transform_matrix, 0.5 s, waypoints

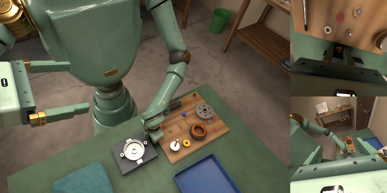R 415 -146 535, -3 91 -41, 100 2 -3, 110. L 410 60 15, 0 1 -100, 100 6 0, 30. Base. Camera 683 -125 820, -50 27 -82, 48 88 0
right matrix: 0.019 0.999 -0.033 0.415 0.407 0.022 0.913 -0.146 0.913 -0.031 -0.406 0.535; gripper: 0.110
left matrix: -0.059 0.998 -0.001 0.410 0.998 0.059 0.013 0.060 0.013 0.000 -1.000 0.015; gripper: 0.030
base: 0.000 0.000 0.000

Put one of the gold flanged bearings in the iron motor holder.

right matrix: 0.019 0.999 -0.033 0.415 0.407 0.022 0.913 -0.146 0.913 -0.031 -0.407 0.535
left matrix: -0.059 0.998 -0.001 0.410 0.998 0.059 0.004 0.060 0.004 -0.001 -1.000 0.015; gripper: 0.000
